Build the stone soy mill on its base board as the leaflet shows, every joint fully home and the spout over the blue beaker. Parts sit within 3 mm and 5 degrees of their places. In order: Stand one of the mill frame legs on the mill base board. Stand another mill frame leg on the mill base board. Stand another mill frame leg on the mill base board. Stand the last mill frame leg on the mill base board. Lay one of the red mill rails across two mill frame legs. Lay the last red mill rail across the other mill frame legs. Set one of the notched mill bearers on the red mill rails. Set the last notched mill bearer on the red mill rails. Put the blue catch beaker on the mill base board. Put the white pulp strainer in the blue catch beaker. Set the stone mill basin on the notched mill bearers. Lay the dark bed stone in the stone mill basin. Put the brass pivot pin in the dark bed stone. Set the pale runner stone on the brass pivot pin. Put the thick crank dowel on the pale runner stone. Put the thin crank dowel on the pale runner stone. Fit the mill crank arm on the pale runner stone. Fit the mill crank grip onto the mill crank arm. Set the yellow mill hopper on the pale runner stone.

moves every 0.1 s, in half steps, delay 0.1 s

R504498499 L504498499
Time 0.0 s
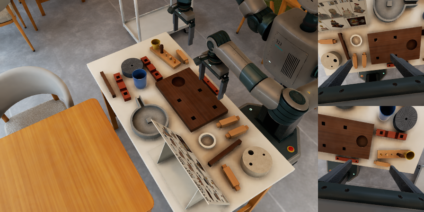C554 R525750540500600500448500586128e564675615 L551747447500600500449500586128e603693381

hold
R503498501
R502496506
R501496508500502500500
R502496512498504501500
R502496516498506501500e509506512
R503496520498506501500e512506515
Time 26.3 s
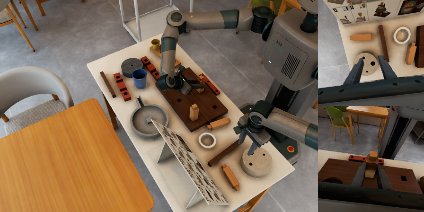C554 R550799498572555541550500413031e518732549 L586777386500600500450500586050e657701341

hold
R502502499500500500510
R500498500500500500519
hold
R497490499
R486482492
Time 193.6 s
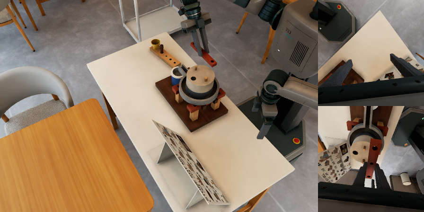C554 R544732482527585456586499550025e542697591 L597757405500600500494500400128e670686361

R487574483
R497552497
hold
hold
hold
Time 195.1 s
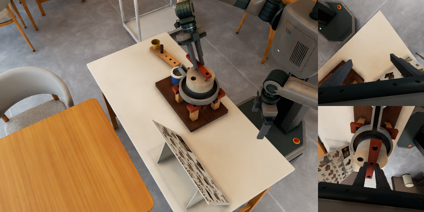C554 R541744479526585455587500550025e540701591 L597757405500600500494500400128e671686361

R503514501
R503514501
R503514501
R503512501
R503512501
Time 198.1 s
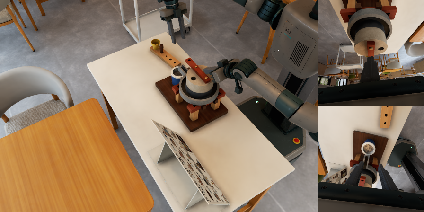C554 R516745532517595473583502556052e552705619 L545741472459562567416502446000e636713371

R435568660525492516500 L492516514
R437580653524492517500
R439592648523492515500 L503500501501502502500
R443608636523492515500
R450620620520494514500
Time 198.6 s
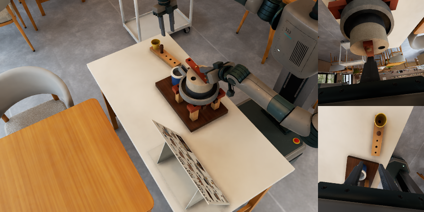C554 R502763565507599489579501561052e559713630 L543744475459558570414500450000e635717372

R459626595518494513500e518532525
R472622571515496511500
R483604545512496508500
R492582524509496507500
R497550510
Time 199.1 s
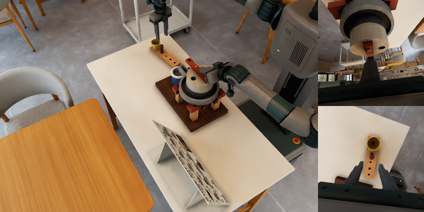C554 R496784579501600498577500563052e562719634 L543744475459558570413500450000e635717372

hold
R503506501
hold
hold
hold
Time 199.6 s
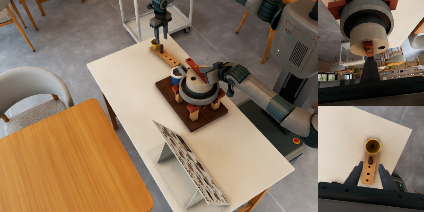C554 R496789580500600500577500564052e562720634 L543744475459558570413500450000e635717372

hold
hold
R503496497
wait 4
R501522497
R501546497
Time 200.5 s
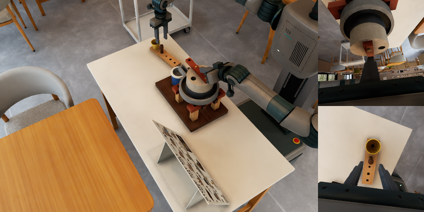C554 R496789580500600500577500564052e562720634 L543744475459558570413500450000e635717372

R502570499
R502578499
R502572499
R504558499
R504536499
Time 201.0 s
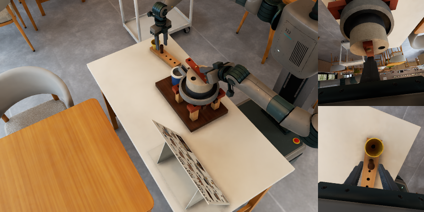C554 R495803580500600500577500564052e561723633 L543744475459558570413500450000e635717372

hold
hold
R502498499
R502496499500500500460
R502496499500500500460
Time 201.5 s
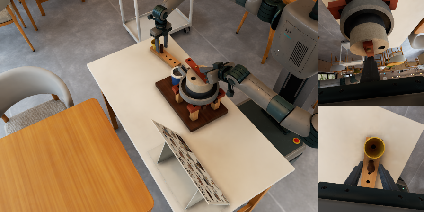C554 R495806579500600500577500564041e561724633 L543744475459558570413500450000e635717372

R502496499500500500460
hold
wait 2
R502476499 L502504499
R502454499 L502510499
R503424497500502500500 L502514499
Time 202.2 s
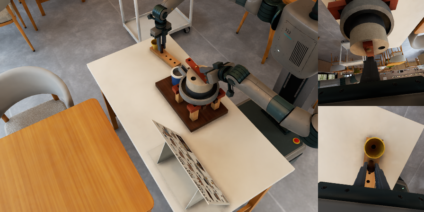C554 R495803580500600500577500564023e561723633 L543745475459558570413500450000e635718372

R505404492e499470496 L504516499
R512380480500504500500 L504514499
R518360468500504500500 L504512499
R524350452500506500500 L504508499
R531350435502506499500
